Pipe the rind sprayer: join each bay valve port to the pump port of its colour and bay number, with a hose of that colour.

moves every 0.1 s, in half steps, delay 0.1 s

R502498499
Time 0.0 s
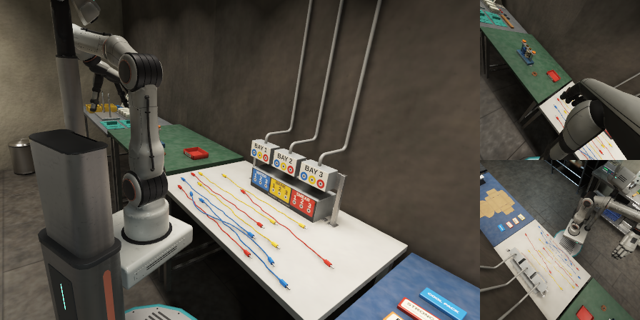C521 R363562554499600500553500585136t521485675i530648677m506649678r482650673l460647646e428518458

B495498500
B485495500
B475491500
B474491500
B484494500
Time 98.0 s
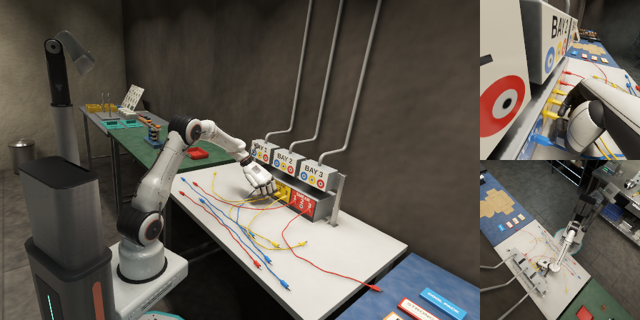C521 R549661570536589527560500420000t525550654i526581656m509562604r486558592l470556583e454567494

R489476488499484502500i499505500
R482464484501474502500i499501500
R476456481502468501500i500499500
R473456480500466500500i500498500
R468456480500464500500
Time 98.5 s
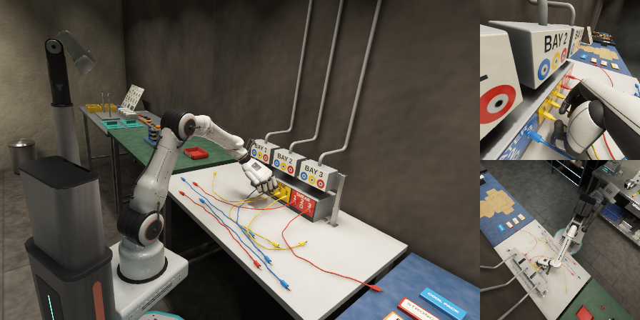C521 R545653567529589534576500435005t524548655i525587657m509562605r486557594l469555585e447557480

R464458479501464502500
R461458478501464502500
R460462480502464501500
R458466479500464500500
R454470478499464502500
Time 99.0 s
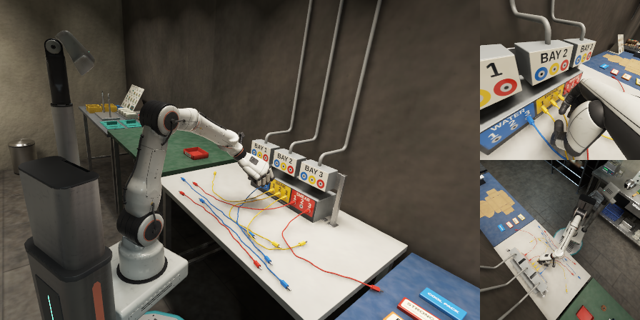C521 R534642562516589542594500465005t524548655i525586657m509562605r486557594l469555585e436550461

R449472481501464502500
R447478482502464501500
R442484483502464501500
R438490484501462502500
R437496486501464502500
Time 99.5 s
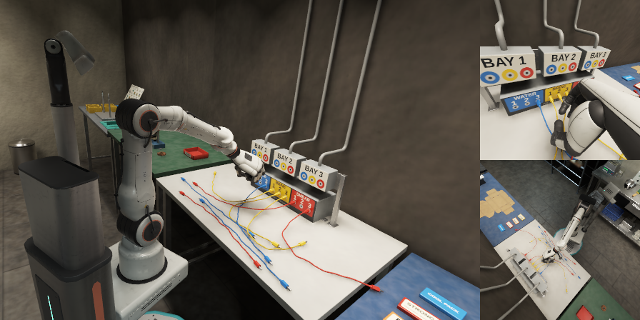C521 R518636558501589546600500498005t524548655i525586657m509562605r486557594l469555585e425549445

R432502489499464502500
R429506492499466502500
R428510496501466502500
R426516497501468504500
R421520500501468504500
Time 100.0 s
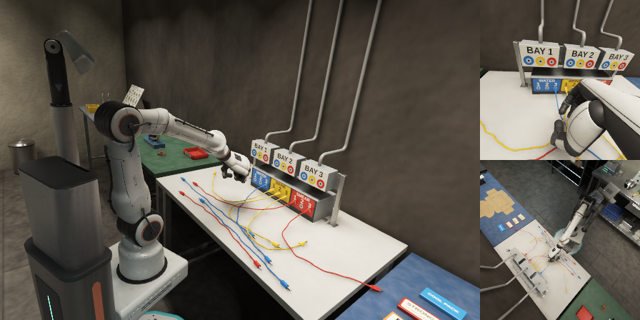C521 R499638556487589544595499530005t524548655i525586657m509562605r486557594l469555585e417550435

R418524503501466504500
R413528504501466502500
R411532505501466502500
R408536507501464504500
R410538509501464504500
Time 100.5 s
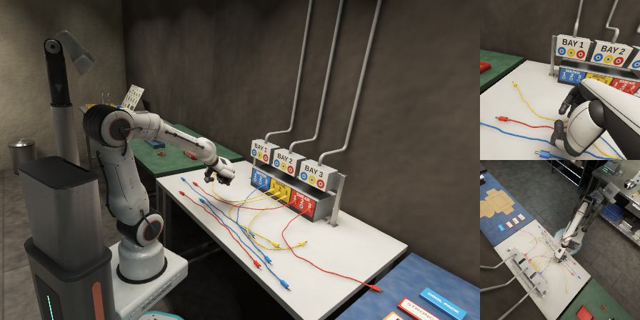C521 R476646556474589538582499558005t524548655i525586657m509562605r486557594l469555585e415551430

R412538510501466504500
R418540510501468504500
R428540510501470504500
R438538511501472504500
R451534511501474504500
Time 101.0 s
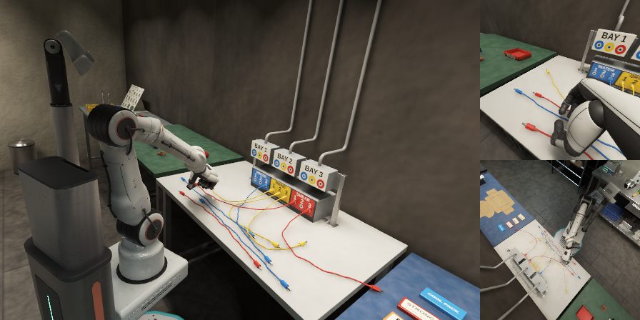C521 R454657558464589528561500579005t524548655i525586657m509562605r486557594l469555585e420550433

R464530508501478502500
R477524508503484503500
R488518507501488502500
R495510503
R500502500501498502500
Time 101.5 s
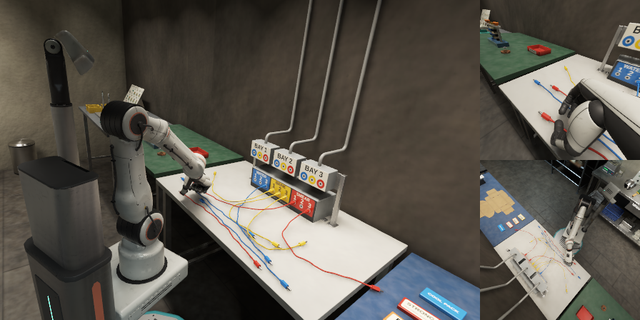C521 R447664560459589522547500588005t524548655i525586657m509562605r486557594l469555585e423549440

hold
R500498500
R498500501
R488514505
R481530509
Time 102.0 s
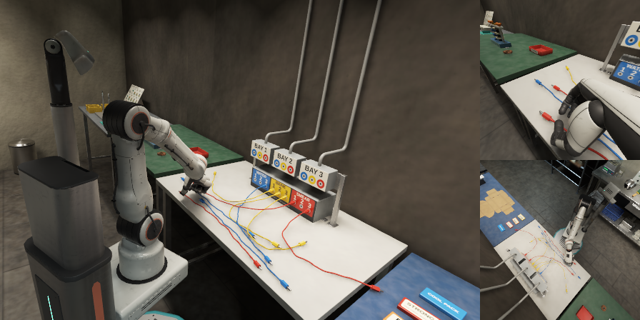C521 R446664561459588522547500588005t524548655i525586657m509562605r486557594l469555585e424549442

R483534510
R490530505500500500500t500502500i500497500
R496522501t501505500i501495500
R498516499t500504500i501494500
Rt500504500i501495500
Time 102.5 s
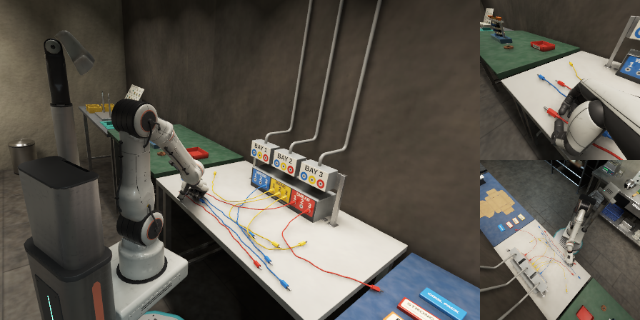C521 R443672563458588522547500588000t525551654i526582657m509562605r486557594l469555585e427549448

Ri500495500
Rt499502500i500495500
Rt499503500i500495500
Rt499503500i500501500
Rt499500500i500499500
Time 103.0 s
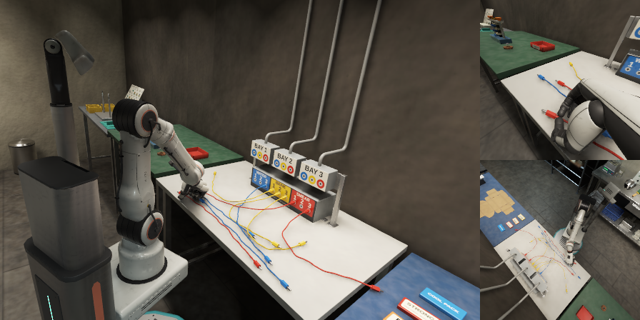C521 R443672563459588522547500588000t525553654i526576657m509562605r486557594l469555585e427549448

R499496498t500503498i501496498m500500499r500500498l501501498
R501482498t499503499m500500497r500501497l501501497
R504466499m500500496r500500496l501501497
R509454498m500500496r500500496l500500497
R516454496m500500496r499501496l500501497
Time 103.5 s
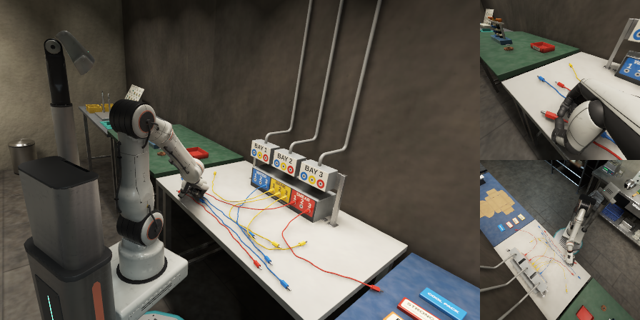C521 R444667562459588522547500588000t525554654i527576656m509562601r486557590l470556581e425549443

R520458495m500500497
R513476498
Rm500500499l501500499
Rm500500498r500501498
Rl500500498
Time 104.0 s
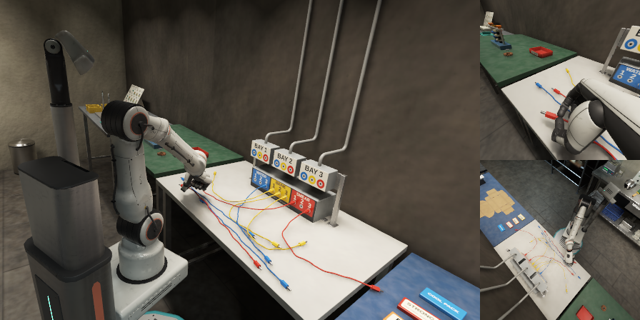C521 R446661562458588522547500588000t525554654i527576656m509562598r486558587l470557579e423549440

Rm500501498r500501498
Rm500501498
R502500499r500500499l501500499
hold
R502500499
hold
Rr500501499
hold
R511494505500504500500m500499501r500500501l500500501
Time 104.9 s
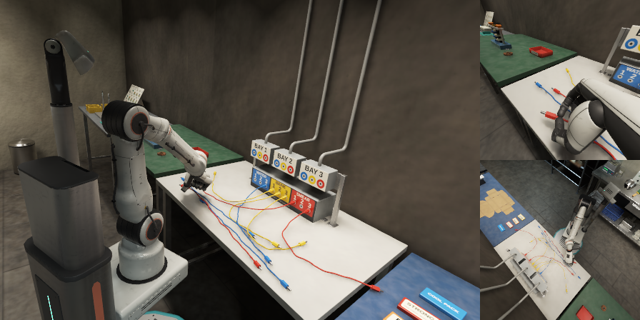C521 R447661562459588522547500588000t525554654i527576656m509563595r486559584l470557576e423549440

R530486519500508500500m500499502r500499502
R554478530500514500500m500499503r500499502l501499502
R572470538499520498500r500500502
R583462537499526498500m500500502l501500502
R591458531501530496500r499500502
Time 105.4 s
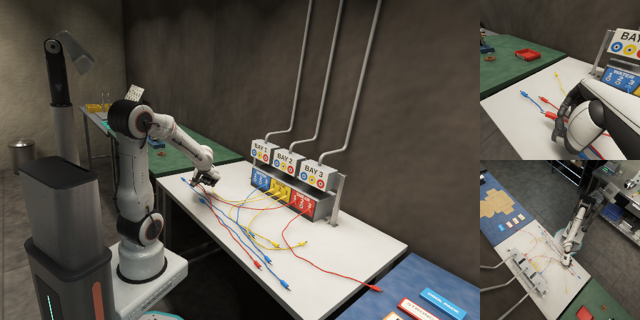C521 R462654570462589527560501580000t525554654i527576656m509562598r486559587l470557579e426549445

R593460517501532496500m500500501l500500501
R590464499499532496500m500500501
R585466481499534496500m500500502l501499501
R579470465502536494500r500500501
R576476447500536494500
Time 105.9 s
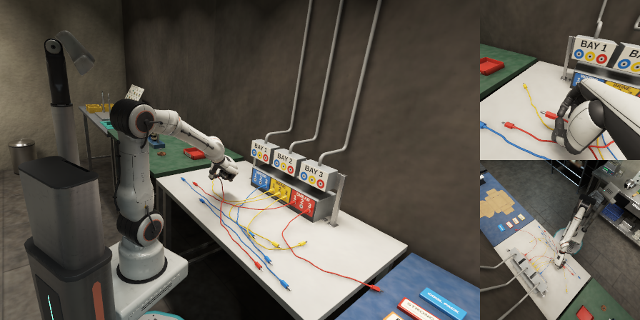C521 R486645569474589538581499558000t525554654i527576656m509562600r486558588l470556580e425549445

R575484434499536496500
R577486429499538496500
R579490423497538495500
R581496421497538495500
R582500426497540495500
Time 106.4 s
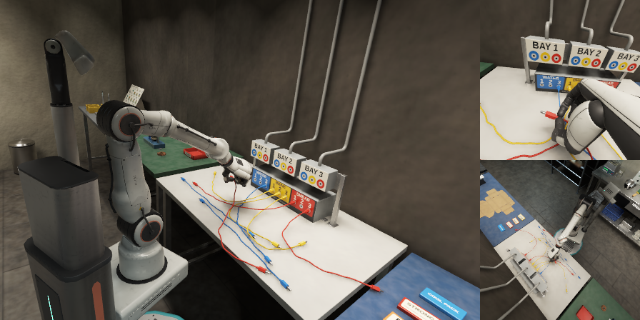C521 R508642551491589544596497527000t525554654i527576656m509562600r486558589l470556581e419550439

R580502432497540495500
R584502435497540495500
R584506441497538495500
R585508450497540495500
R583510457497540495500
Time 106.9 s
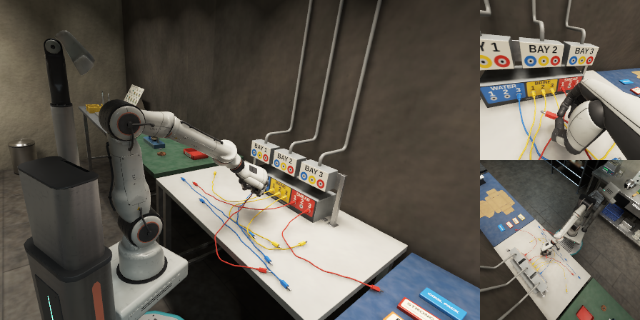C521 R531643535508590544600495492000t525554654i527576656m509562600r486558589l470556581e421549443

R584510462497540495500
R580514469497540495500
R578516475497542495500
R575520480497542495500
R570522487497540495500
